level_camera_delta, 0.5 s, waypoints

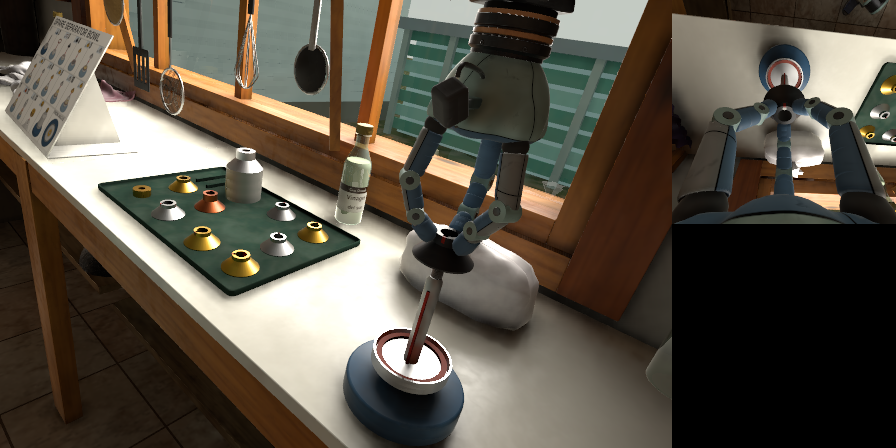R 130 146 344, -1 100 -2, -40 1 92, 22, tips 0 -18 147, 17 10 147, -17 10 147. Base. Camera 351, 7 41 91, 99 -16 0

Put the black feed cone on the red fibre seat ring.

R500568499500501501485t500505498i494497498m505497498 B500500500
